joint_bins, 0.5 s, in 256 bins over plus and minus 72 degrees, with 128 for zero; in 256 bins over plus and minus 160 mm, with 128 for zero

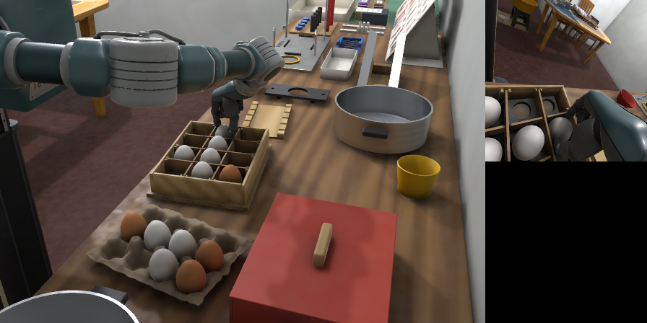R joints 91 -2 -103 75 -48 67 103, 396 214 58, -3 -3 -100, -79 62 1, 20, tips 15 23 124, 15 71 125, 6 45 63, -10 43 56, -22 42 51. Torso joints 661. Base. Camera 751 -740 566, -27 82 -50, 95 31 0

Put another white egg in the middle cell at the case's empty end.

128 128 128 128 128 128 128 64 126 108 133 126 148 133 128 128 128 128 128 128 128 128 128 128 128 128 128
